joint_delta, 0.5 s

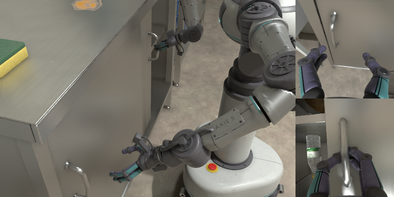R joints 106 -9 8 121 12 77 -92, 366 -130 634, 87 0 -50, 0 100 0, 0, tips 0 -3 95, 8 3 96, -8 -2 94. L joints 75 110 68 89 -162 18 157, 264 522 691, 86 4 -50, 5 -100 0, 60, tips 0 36 96, 8 -35 97, -8 -35 97. Torso joints 117. Camera 80 918 1206, 23 -76 -61, -96 -29 0

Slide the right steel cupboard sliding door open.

R462482676423574499314501t500512493i500488493m500494497 L503500497499501501498501t500500500i500500500m500500500
